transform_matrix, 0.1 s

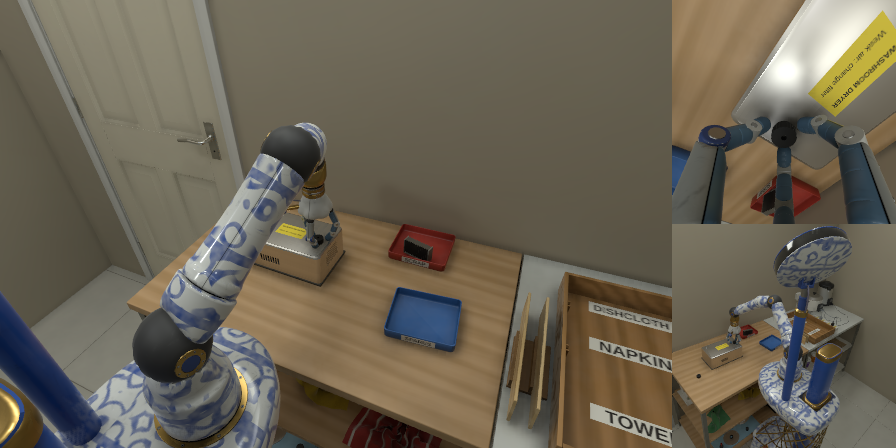R 590 50 119, 1 0 -100, 99 13 1, 36, tips 0 -26 147, 22 13 146, -22 13 147. Base. Camera -167 -409 828, 71 37 -60, 43 -90 -5
matrix: -0.127 0.992 0.011 0.590 0.992 0.127 0.003 0.050 0.002 0.011 -1.000 0.119; gripper: 0.036; thumb: 0.000 -0.026 0.147; index: 0.022 0.013 0.146; middle: -0.022 0.013 0.147
base: 0.000 0.000 0.000

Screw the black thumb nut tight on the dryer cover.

matrix: -0.569 0.822 0.006 0.590 0.822 0.569 0.002 0.051 -0.001 0.006 -1.000 0.119; gripper: 0.035; index: 0.022 0.012 0.146
